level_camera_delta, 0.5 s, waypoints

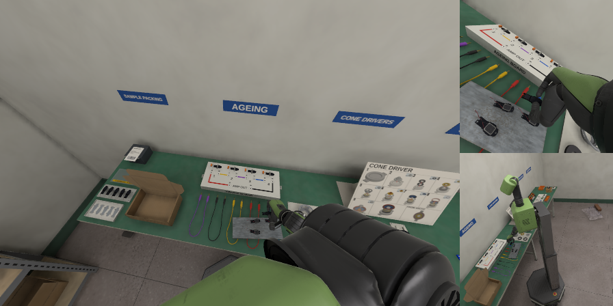R 193 781 253, -16 99 -1, -2 1 100, 6, tips 18 31 107, 18 61 109, 6 44 66, -10 41 59. Base. Camera 857, 0 77 64, 100 0 0

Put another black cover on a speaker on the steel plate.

R499500501500500500494t499503498i500496498m500500500r500500500 B500500478
